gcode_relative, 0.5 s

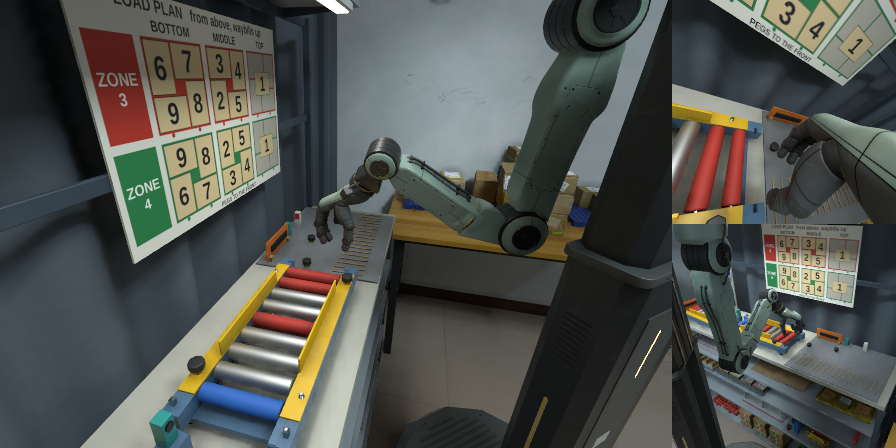R 345 359 994, -2 0 -100, 94 33 -2, 50, tips 19 21 149, 30 90 150, 8 91 150, -13 49 79. Base. Camera -343 676 1385, 83 -38 -41, -41 -91 2

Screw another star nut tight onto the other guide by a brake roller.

G91 G1 X119.2 Y-9.9 Z-22.9 A-0.1 B-0.4 C18.5 S50.6
